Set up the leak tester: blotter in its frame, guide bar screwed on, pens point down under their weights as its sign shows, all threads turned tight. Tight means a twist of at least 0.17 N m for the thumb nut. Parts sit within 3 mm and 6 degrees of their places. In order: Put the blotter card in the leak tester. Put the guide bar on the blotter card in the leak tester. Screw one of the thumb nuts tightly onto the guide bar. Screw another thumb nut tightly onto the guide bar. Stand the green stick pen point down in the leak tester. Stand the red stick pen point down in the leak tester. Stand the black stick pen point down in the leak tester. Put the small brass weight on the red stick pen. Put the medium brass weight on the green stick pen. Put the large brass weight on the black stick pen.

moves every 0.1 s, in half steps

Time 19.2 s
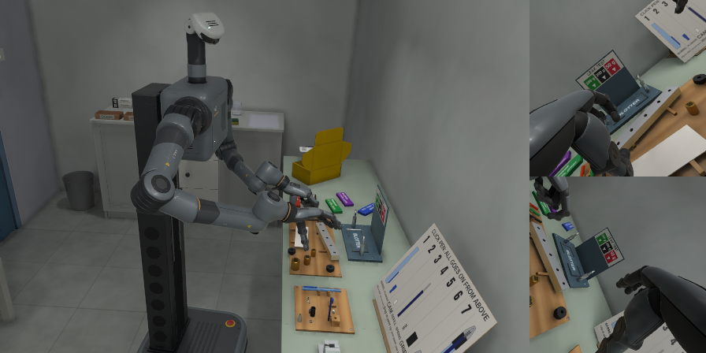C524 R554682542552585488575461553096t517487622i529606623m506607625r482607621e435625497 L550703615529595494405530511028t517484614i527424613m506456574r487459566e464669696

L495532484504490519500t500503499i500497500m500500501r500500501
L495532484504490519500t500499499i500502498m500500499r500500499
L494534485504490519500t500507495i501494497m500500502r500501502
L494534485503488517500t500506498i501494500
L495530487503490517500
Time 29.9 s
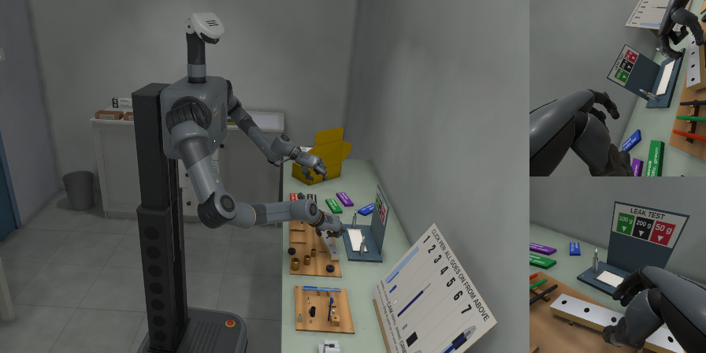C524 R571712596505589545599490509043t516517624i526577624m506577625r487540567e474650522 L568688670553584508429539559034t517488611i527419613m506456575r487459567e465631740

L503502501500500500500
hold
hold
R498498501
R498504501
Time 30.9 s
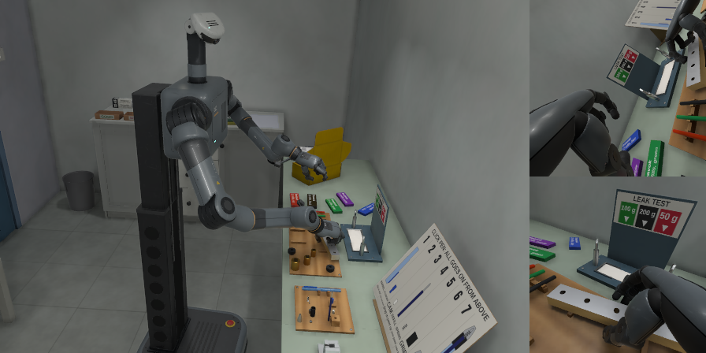C524 R572720596505589544599490509042t516517624i526576624m506576625r487540567e473653525 L568689670553585508429539559034t517488611i527419613m506456575r487459567e465631740

Rt500505500m500495500
Rt500505500i500496500m500495500
Rt500504500i500496500m500495500
Rt500504500i500496500m500495500
Rt500499500i500496500m500500499
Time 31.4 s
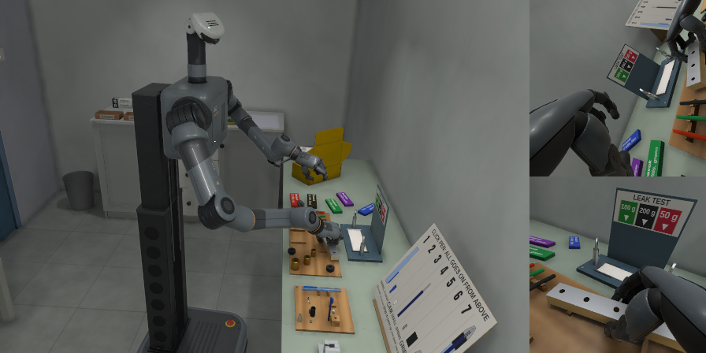C524 R571720596505589545599490509030t516523624i526569625m506569625r487540567e473653525 L568689670553584508429539559034t517488611i527419613m506456575r487459567e465631740

Rt501504499i500499500m500498499
R499500498t501512497i500496499m500495498r500500497
R499498498t502520495i500493498m500491498
R500490500t502520495i499492498m500491497r500500497
R503480501t502520495i499491498m500490497r500500497e507488489
R508468502r500500497
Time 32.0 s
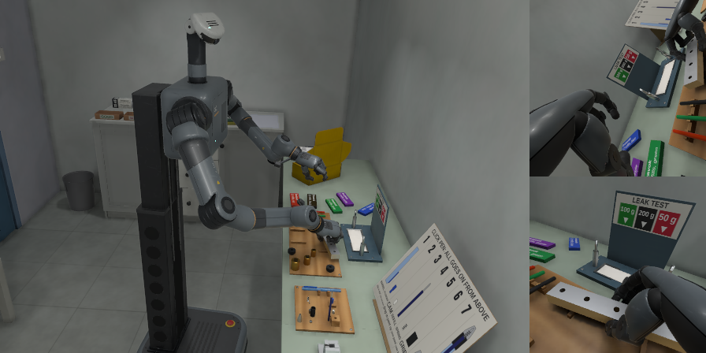C524 R572718596505589545599490509027t516525623i525569624m506569624r487540563e474652524 L569689670553585508429539559034t517488611i527419613m506456575r487459567e465631740

R517462502500502500500r500500497
R534454506500506500500r500500497
R550450510500510500500
R566448515500512500500r500501497
R574448515500512500500
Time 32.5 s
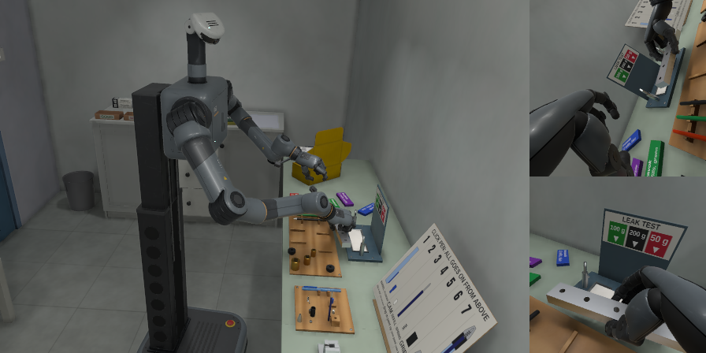C524 R584705598508589544600490501027t516525623i525568625m506568624r487541558e481649526 L568689670553584508429539559034t517488611i527419613m506456575r487459567e465631740

R576448516500514500500
R574454515500514500500r500501499
R563464512499512498500e543486535
R546476508499508498500e531488526
R524494502500506500500e516496519
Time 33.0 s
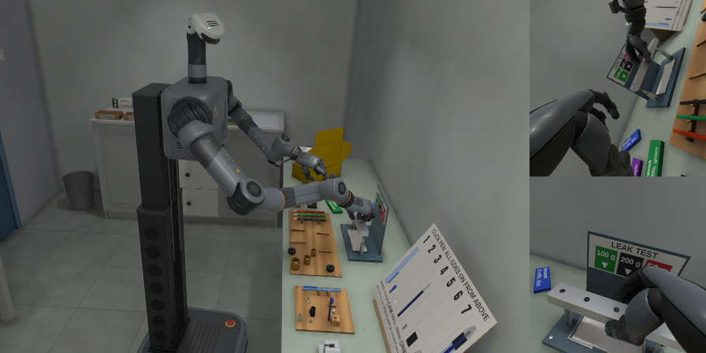C524 R601697602512589543599490491027t516525623i525568625m506568624r487542557e493646536 L569689670553585508429539559034t517488611i527419613m506456575r487459567e465631740

R512502500e506500510
Re500502504
R498498501501500497500
R497498499
hold
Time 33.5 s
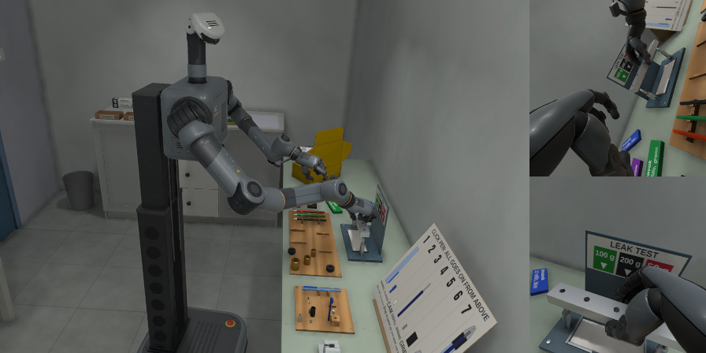C524 R602698602514589544599490490027t516525623i525568625m506568624r487542557e494646537 L569689670553585508429539559034t517488611i527419613m506456575r487459567e465631740

hold
R501500497498500501500
R502502499
R500506500499498503500
R498510501
R498512501
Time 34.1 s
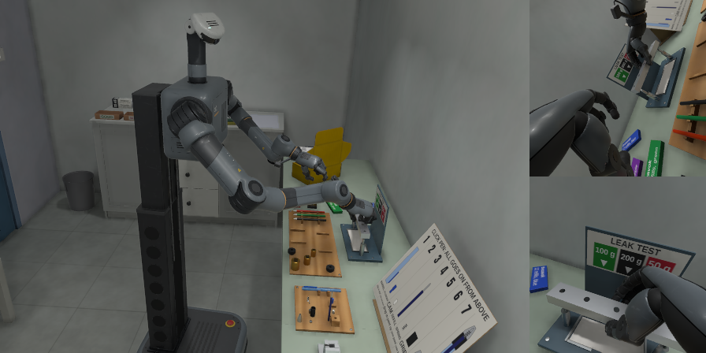C524 R602699602512589543599491491027t516525623i525568625m506568624r487542557e494646538 L569689670553585508429539559034t517488611i527419613m506456575r487459567e465631740

R498510501
hold
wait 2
R499498498
R499500498
R499508498
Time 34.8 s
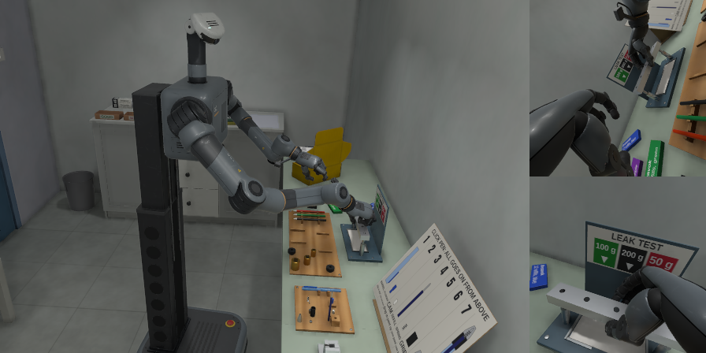C524 R602701601512589543599491491027t516525623i525568625m506568624r487542557e494646539 L569689670553585508429539559034t517488611i527419613m506456575r487459567e465631740

R499516498
R499522498
R500520500
R500516500
R498510501
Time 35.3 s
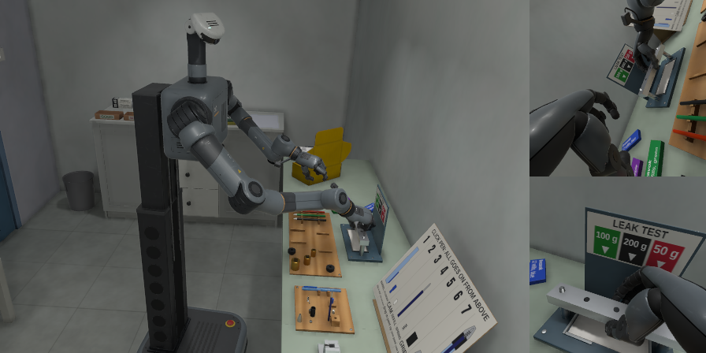C524 R602707601512589543599491491027t516525623i525568625m506568624r487542557e494648541 L569689670553585508429539559034t517488611i527419613m506456575r487459567e465631740

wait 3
Rt503518495r500501499
R500500500t501509498i500496499m500495498
Rt500499500i500501500m500500501r500499500
Rm500501500r500499501
R499498498t500499500i500502500m500502500
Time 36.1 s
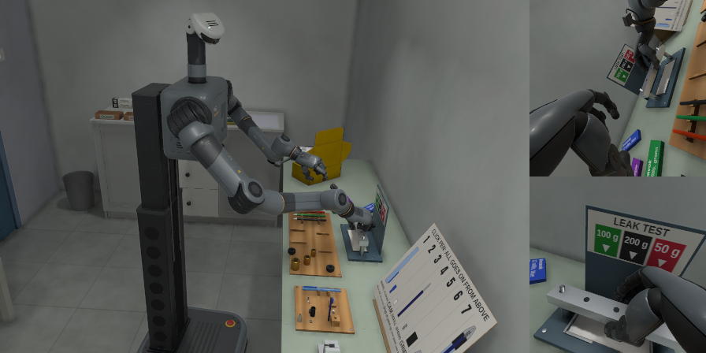C524 R602707602512589543599491491030t516523624i526570625m506570625r487542557e494648542 L568689670553584508429539559034t517488611i527419613m506456575r487459567e465631740

Rt500499500i500502500m500502500
Rt500497500i500503500m500503500
R500500500t500494500i500505500m500505500r500499504
Rt500496500r500499505
Rr500498506
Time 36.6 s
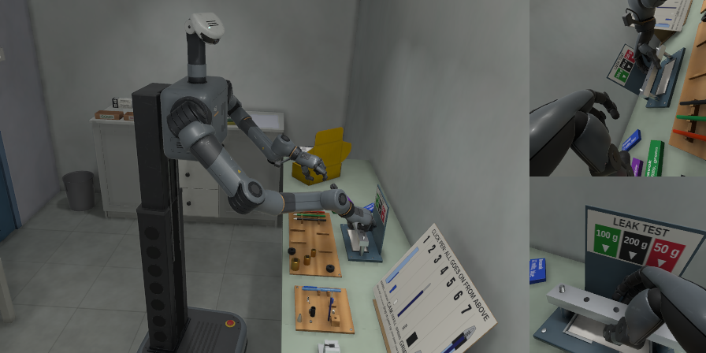C524 R602707601512589543599491491041t516518624i526575625m506575625r487541561e494648542 L568689670553584508429539559034t517488611i527419613m506456575r487459567e465631740

Rt501499500r500499505
R500494500r500500504
R500484500
R497472495498500501500r500500502e502486480
R491464489496498500500r500500501e501482469
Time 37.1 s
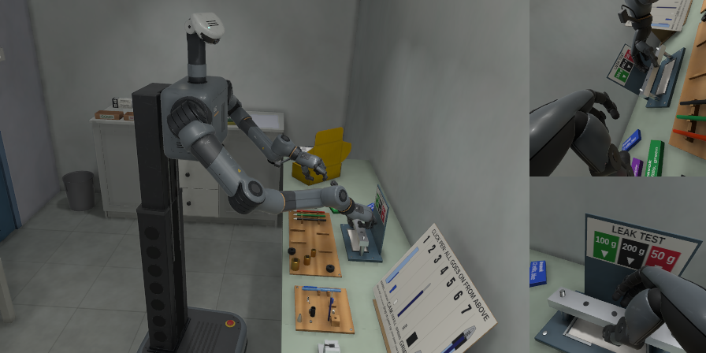C524 R602703601512590542599491491042t517518624i526576625m506576625r487540566e494647540 L568689670553584508429539559034t517488611i527419613m506456575r487459567e465631740

R481462476494496501500t500503500i500499500m500499500
R471464462489492502500t500508499i500496500m500496499r500500499
R461468444487488501500t500503500i500498500m500498500r500501500
R453476430482486501500t500499500r500500501
R446486423480484502500i500501500m500501500r500500501
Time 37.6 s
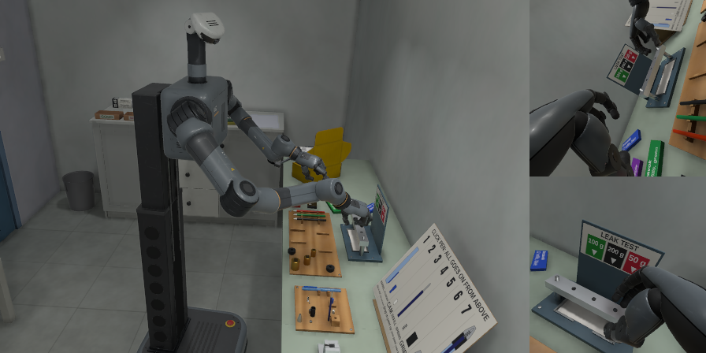C524 R592695587508595531600491501036t517521623i526573625m506573625r487540567e489641524 L568689670553584508429539559034t517488611i527419613m506456575r487459567e465631740

R444494419480484502500e463456429
R442500420480484502500e462454434
R444504424480484502500e462456443
R449516428480484502500
R456532436480484502500
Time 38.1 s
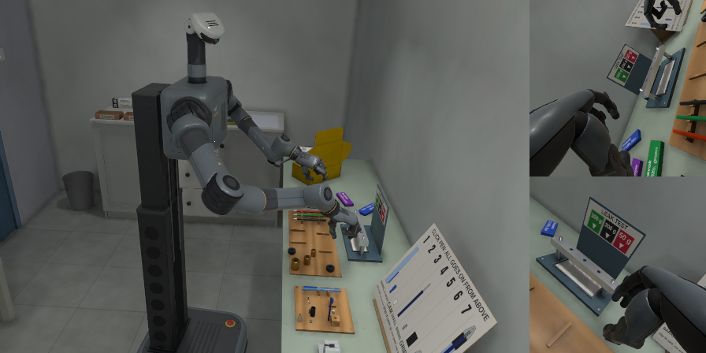C524 R578696565504599514598494517038t517519624i526574625m506574624r487540567e479630508 L568688670553584508429539559034t517488611i527419613m506456575r487459567e465631740

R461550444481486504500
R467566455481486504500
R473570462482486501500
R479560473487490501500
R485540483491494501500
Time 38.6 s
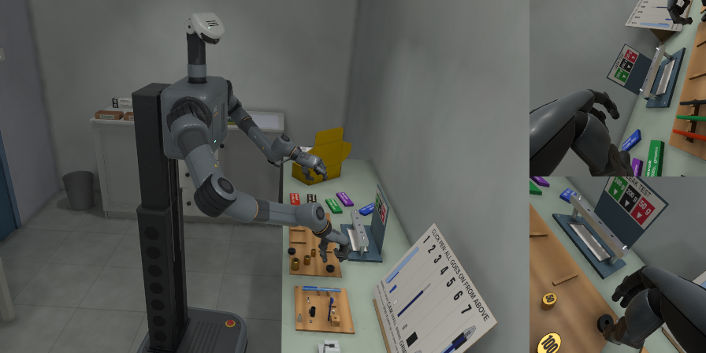C524 R570712554501600499596499529038t517519624i526574625m506574624r487540567e474631506 L568689670553585508429539559034t517488611i527419613m506456575r487459567e465631740

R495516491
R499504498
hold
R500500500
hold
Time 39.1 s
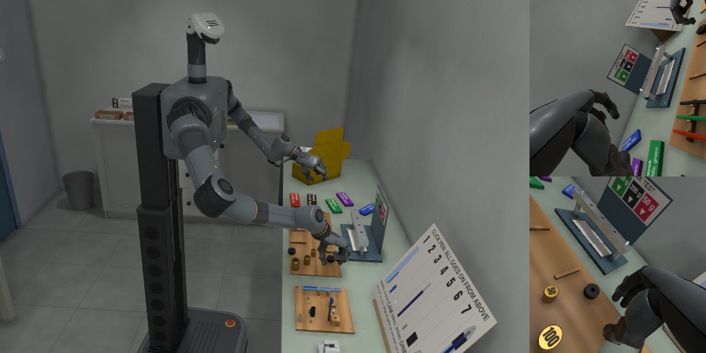C524 R570714554501600498596499529038t517519624i526574625m506574624r487540567e474632506 L568689670553584508429539559034t517488611i527419613m506456575r487459567e465631740

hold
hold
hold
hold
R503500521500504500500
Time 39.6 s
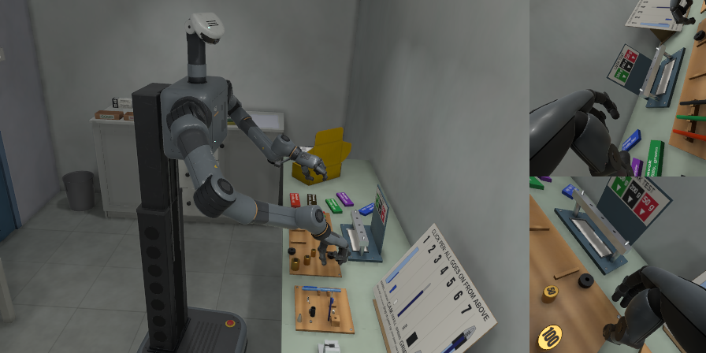C524 R570714554501600498596499529038t517519624i526574625m506574624r487540567e474631506 L568689670553584508429539559034t517488611i527419613m506456575r487459567e465631740

R507500544500510500500
R512500565500516500500e516536532
R515498574500520500500e523538540
R513498571500518500500
R510498557500514500500
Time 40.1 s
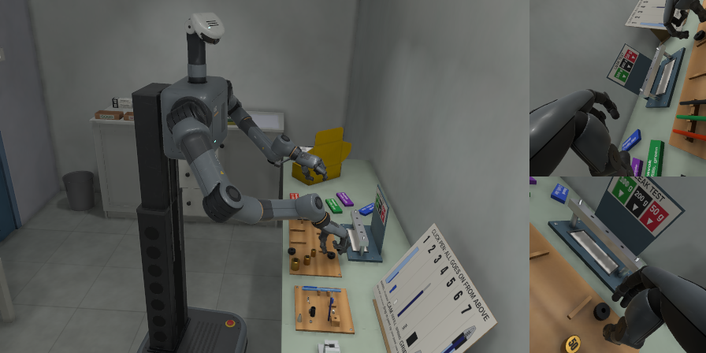C524 R573714571501600499599500515038t517519624i526574625m506574624r487540567e479640515 L568689670553585508429539559034t517488611i527419613m506456575r487459567e465631740

R504500528
R501500506499502498500
R499500498
hold
hold
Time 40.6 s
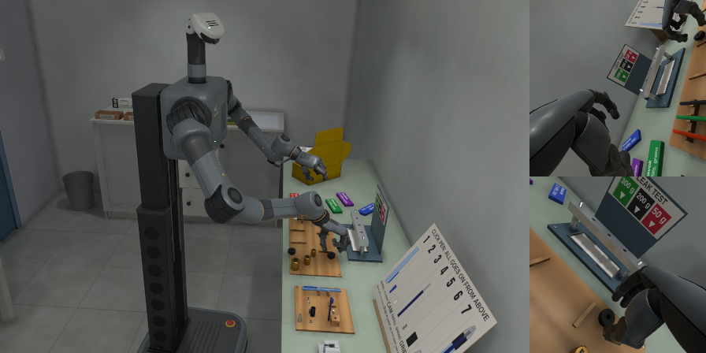C524 R573714573501600498599499513038t517519624i526574625m506574624r487540567e479643517 L568688670553584508429539559034t517488611i527419613m506456575r487459567e465631740

Lt500502503i500497504m500500504
Lt499508509i501489510m500495522
Lt499517512i502480511m500471543
Lt500520508i502482506m500448543
Lt500516502i501490502m500447527
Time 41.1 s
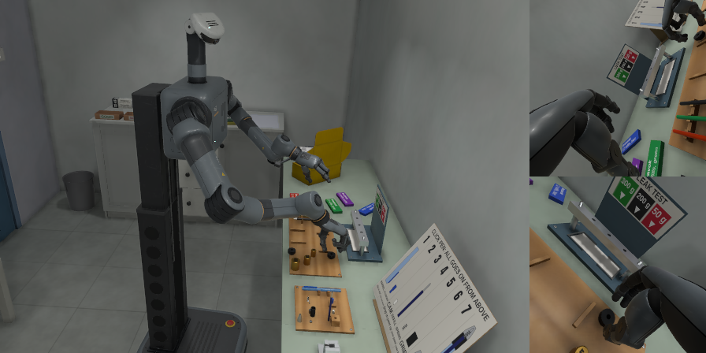C524 R573714573501600498599499513038t517519624i526574625m506574624r487540567e479643517 L568689670553584508429539559081t517507623i529398624m506421622r487459567e465631740

Li500495499m500462508
Lt500504499i500497499m500481500
hold
Lt500499501i500500501m500500499
R500512500 Lt500492501i499507501m500505500
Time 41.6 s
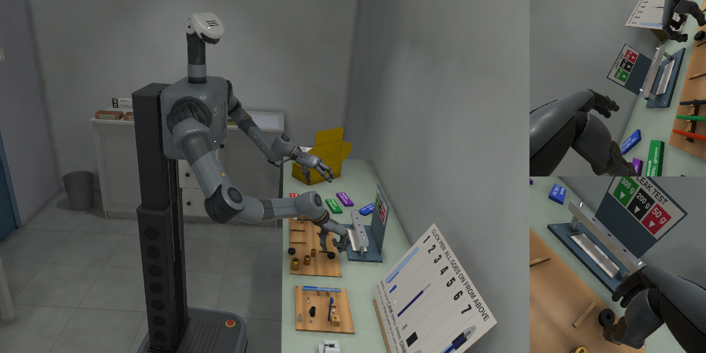C524 R573714573501600498599499513038t517519624i526574625m506574624r487540567e479643517 L568689670553584508429539559096t516512622i529394623m506395624r487459567e465631740

R500532500 L500498500t500492502m500506501
R498538501 L501498502t500494501m500506500
R498528501t500501500i500499500 L501498502t500498501i500500501m500502500
R500516500t500505500i500495500m500496500 Lt500494502i500503501m500504500r500500498
Lt500499500i500501500m500501500r500501500
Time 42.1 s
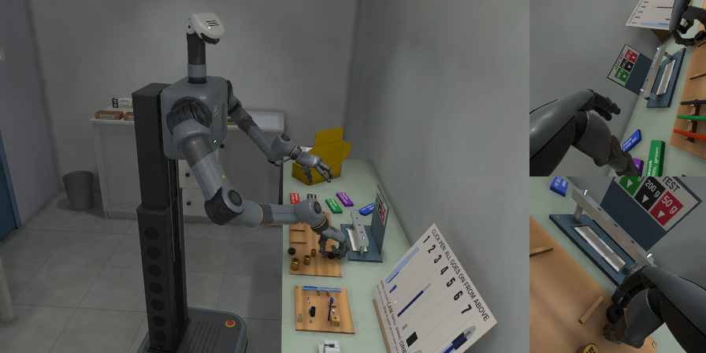C524 R573721573501600498599499513034t517522624i526571625m506572624r487540567e479646520 L569688670553584508429539559084t517503625i528403626m506402625r487459566e465631740

Rt500505500i500495500m500496500 Lt500499500i500503500m500503500r500500499
Rt500504500i500495500m500496500 L499500498t500494501i500504500m500506500r500500498
R499498498t500504500i500495500m500496500 Lt500501500i500499500m500501500r500500501
Rt500504500i500495500m500496500 Lt500503499m500498500
Rt500499500i500499500m500496500 Lm500496500r500500502
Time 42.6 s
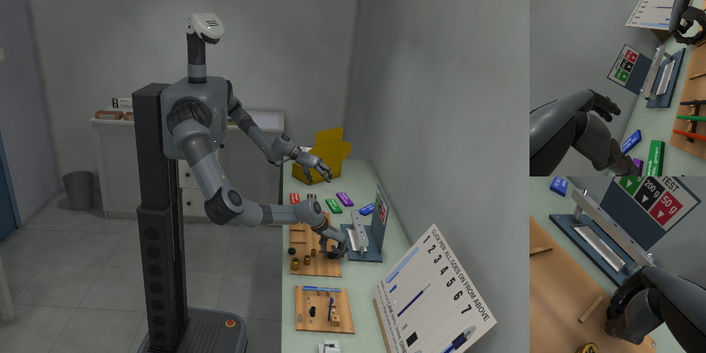C524 R573721573501600498599499513024t517526624i525566625m506566624r487540567e479646520 L568688670553584508429539559083t517503624i528403625m506403625r487460567e465631740

Rm500496501
Rm500495500 Li500499499m500501500
R500496500m500498500 Lt500495500i500504500m500507500
R500488500t500507499i500496499m500499499r500500499 L500498500t500489500i499510500m500512500
R503478501t501512497i500494498m500498498r500500497 Lt500489500i499512500m500512500
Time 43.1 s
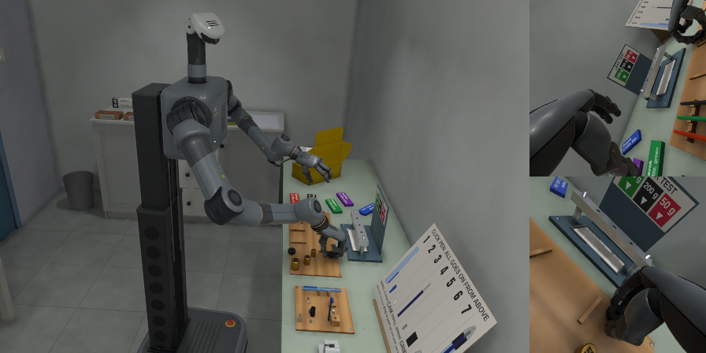C524 R573719573501600498599499513023t517525624i525565625m506564625r487540567e479645520 L568688670553584508429539559071t517497624i528409625m506411625r487460567e465631740

R505466501t500509498i500496499 Lt500490500i499510500m500512500
R515454503501496502500t501509498i500495499m500496498r500500497 Lt500490500i499510500m500505500
R525442504501492502500t501510498i500494499r500500497e527464487 Lt500491500i500504500m500505500
R543434507500490500500m500495499r500500497e539458491 L501500502t500497500i500504500m500504500
R558436508500488500500t501511497i499493498r500500497 Lt500498500i500503500
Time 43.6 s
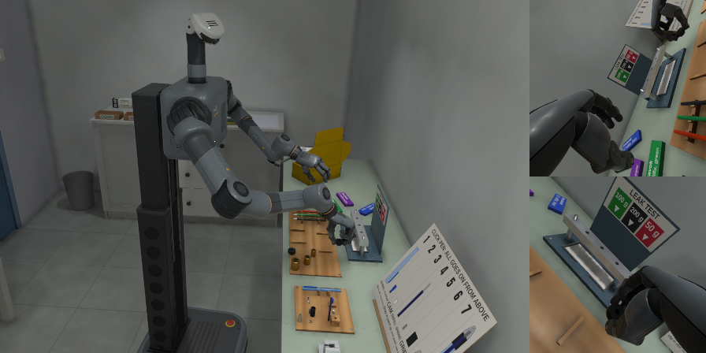C524 R580705575501600499598499518021t517527623i525565625m506563624r487540562e484638517 L569688670553584508429539559050t517486624i527419625m506421625r487460567e465631740

R571446510500488500500m500495498r500500497 Li500502500m500501500
R580456511500488500500t501512497 Lt501493499i500504499m500503499r500500498
R576470511500488500500t501513497i499493498m500495498r500501497 Lt500499500i500501500m500501500r500500499
R563480509500490500500t501515497i499492498m500494498 Lt500494499i500504499m500504499r500500499
R542494505500494500500t502516496 Lt500502500i500499500m500499500r500500501
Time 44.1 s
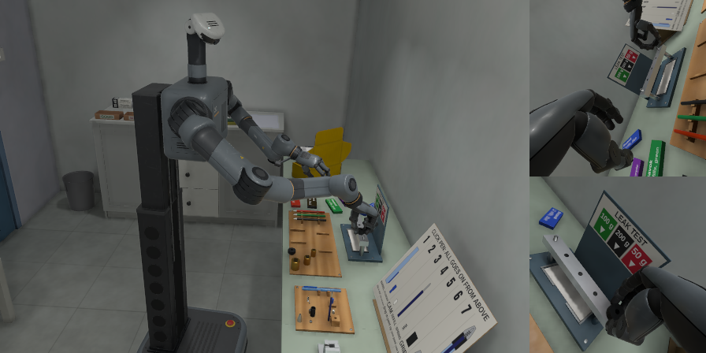C524 R599696578501600499596500528020t516527623i525565625m506563624r487541558e498631525 L569688670553585508429539559041t517482623i526424624m506424624r487460566e465631740

R523504500r500501499
R508508498t502515496i499491497
Rm500493497r500501499 L499498498
hold
hold
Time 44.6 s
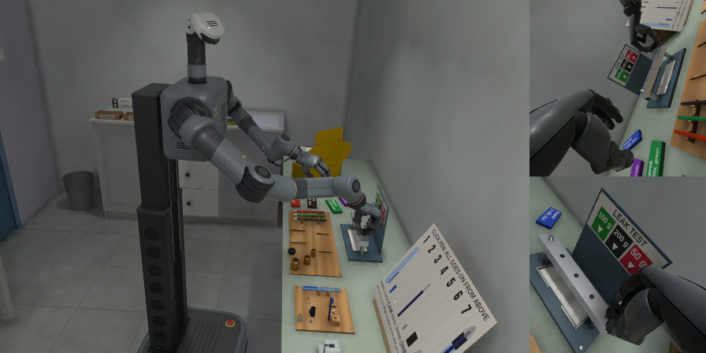C524 R601697577501600499596499528020t516527623i525565624m506563624r486542556e500631528 L569688670553584508429539559046t517484623i526422624m506422624r487460567e465631740

R500500500502500499500
R500504500503500498500
R499506498504500495500
R500510500 L498500501
R501512502503500498500
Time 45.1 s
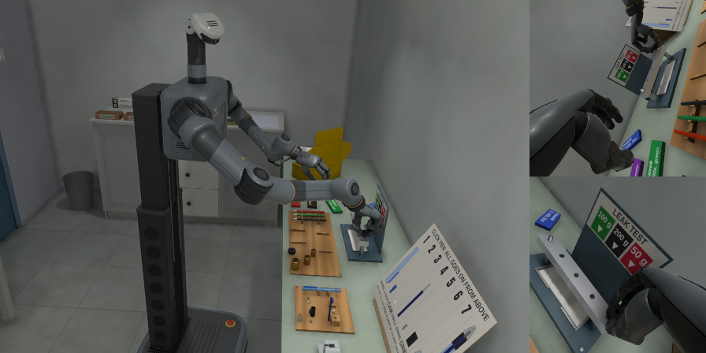C524 R601698578503600502596496529020t516527623i525565624m506563624r486542556e499632527 L568688670553584508429539559046t517484623i526422624m506422624r487460567e465631740

R501514502
R500512500
hold
R500502500
hold
hold
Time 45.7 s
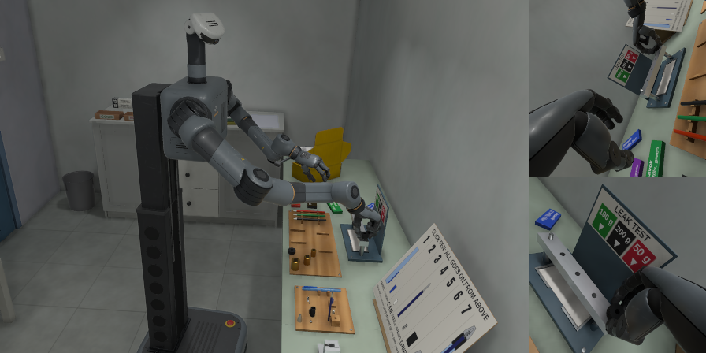C524 R601700578504600502596496529020t516527623i525564624m506563624r486542556e499633528 L568688670553584508429539559046t517484623i526422624m506422624r487460567e465631740

R500502500500542500500t503523493i499488496m500491496
R498504501500584500500t504527490i499485495m500489495e492544537
R498502501500602500500t504528490m500488495
R501502502499602498500i499484495
R501502502499604498500
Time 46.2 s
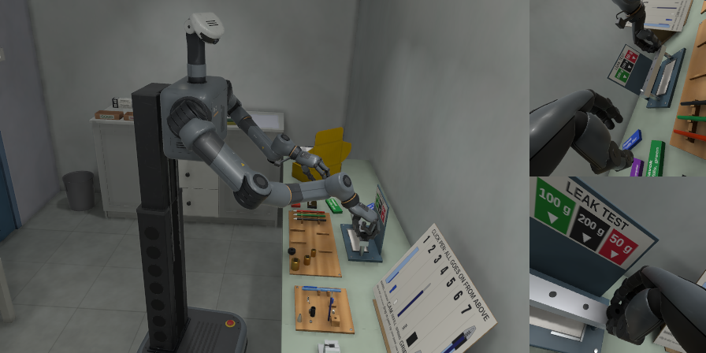C524 R601701577504600501593496463019t516528623i525564624m506562624r486542556e499642539 L568688670553584508429539559046t517484623i526422624m506422624r487460567e465631740

R500502500499596498500t504521494i499488497m500492497e531506593
R500502500500560500500t501507498i500496499m500497499
R500500500498524501500t500499500i500501500m500501500
Rt500499500i500502500m500501500 L501500497
R501498497t500499500i500502500m500502500
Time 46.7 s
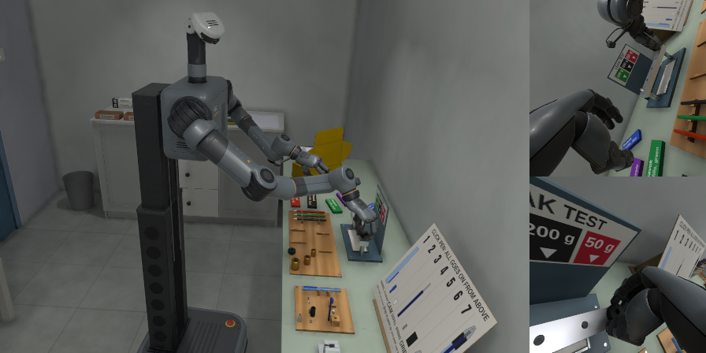C524 R601701578505600499567496426023t515526623i525566625m506564624r486542556e503642552 L568688670553584508429539559046t517484623i526422624m506422624r487460567e465631740

R504498495t500498500i500502500m500502500
R508498493501500502500t501495500i501505500m500507500r500499502 L500500500
R507498492t501490500i501511500m500512500r500499505
R508500491499500503500t502484499i501514500m500516500r500499505
R508500491499500503500t502485499r500499505
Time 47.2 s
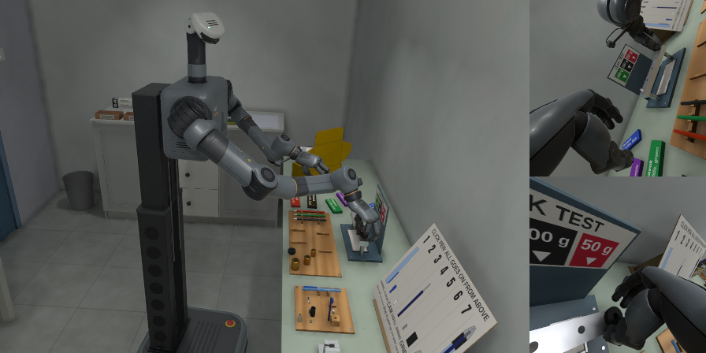C524 R602700576503600499567497425044t516515624i526576625m506575624r487541560e504641553 L568688670553584508429539559046t517484623i526422624m506422624r487460567e465631740

R507500492t501494500r500499505
R505500493501500502500t500501501r500499505
R509500492i500501500
R523500500501500502500
R536500502t500503500
